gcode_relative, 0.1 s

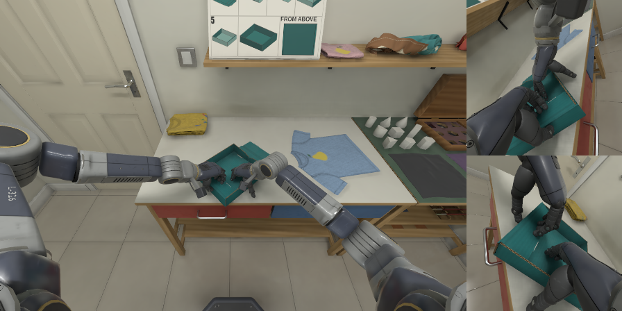R 544 -39 819, -1 -3 -100, 74 68 -3, 96, tips 15 -13 123, 21 106 124, 4 107 125, -13 107 122, -28 104 102. L 523 68 855, 9 -9 -99, -67 73 -12, 33, tips 15 -25 124, 21 -73 125, 4 -73 124, -12 -68 121, -28 -71 109. Base. Head 0 46. Camera 108 0 1446, 70 0 -72, 0 -100 0

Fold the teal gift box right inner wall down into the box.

T2 G91 G1 X-0.3 Y0.6 Z-0.7 A1.1 B1.1 C-0.1 S18.3
T2 M100 (thumb) 0.0 -1.7 -0.5
